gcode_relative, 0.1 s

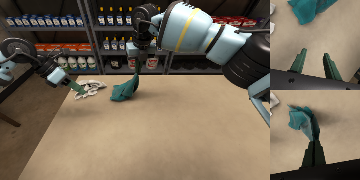R 596 -12 1051, 7 10 -99, 27 -96 -7, 3. L 498 233 1017, 8 -49 -87, -73 -62 28, 40. Base. Head 0 46. Camera 183 0 1338, 70 0 -72, 0 -100 0

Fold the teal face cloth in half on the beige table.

T1 G91 G1 X-2.7 Y-1.1 Z11.3 A-0.4 B0.2 C2.8 S5.3
T2 G91 G1 X-0.2 Y-2.5 Z0.8 A-0.6 B-1.4 C-0.9 S39.9
